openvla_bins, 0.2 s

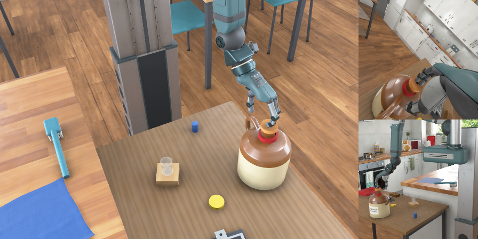R 232 -12 970, 9 74 66, 60 50 -63, 57, tips 15 10 124, 24 82 126, 6 82 125. Camera 1681, -5 -72 -69

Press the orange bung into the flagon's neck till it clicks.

127 118 118 128 128 128 168 128 128 128 128 129 128 128 129 128
